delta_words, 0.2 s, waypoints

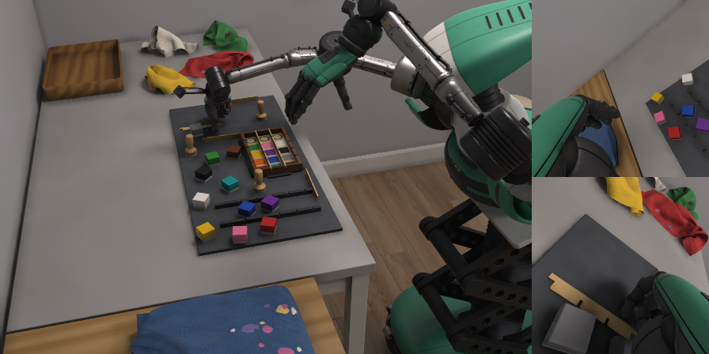R -187 915 1604, 1 100 0, -17 0 99, 13, tips 17 27 106, 17 67 108, 6 43 74, -10 40 66, -21 39 60. L 82 600 1110, 0 100 0, 97 0 24, 96, tips 15 12 123, 21 -106 124, 4 -106 125, -13 -107 122, -28 -104 102. Base. Camera 1721, -2 56 83, 100 4 0

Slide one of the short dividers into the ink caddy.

R right 0 close 5t500504500i501496500m500500500r500500500l500500500 L right 0 B500500500
